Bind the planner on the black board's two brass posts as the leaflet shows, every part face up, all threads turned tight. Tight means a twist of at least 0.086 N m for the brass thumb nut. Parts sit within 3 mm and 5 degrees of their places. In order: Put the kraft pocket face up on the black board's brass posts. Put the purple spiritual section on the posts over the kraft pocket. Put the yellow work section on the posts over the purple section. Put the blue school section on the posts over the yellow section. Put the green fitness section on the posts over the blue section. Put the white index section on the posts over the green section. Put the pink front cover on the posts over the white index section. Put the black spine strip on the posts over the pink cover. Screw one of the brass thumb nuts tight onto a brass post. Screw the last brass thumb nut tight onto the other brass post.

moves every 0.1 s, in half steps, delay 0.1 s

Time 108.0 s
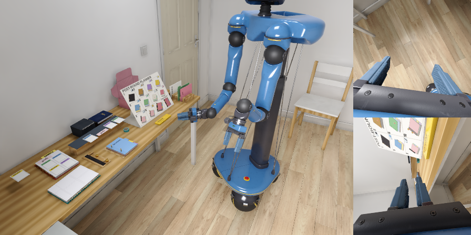C531 R494712606400509498509599509020e595690673 L565699499470589465462523590094e625690572

B448475501
B452477501
B457479500
B463482500
B469485500
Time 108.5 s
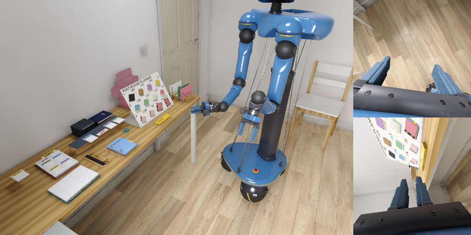C531 R517712628400509498508599509020e617690694 L588698520470589465462523590094e648690593

B476488501
B483491501
B490495500
hold
hold
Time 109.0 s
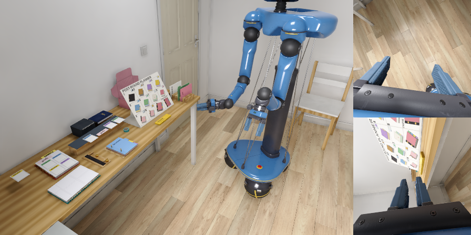C531 R527712637400509498508599509020e627690704 L598698530470589464462523590094e658690602

hold
hold
hold
R501498504498502501500
R501498513491506499500
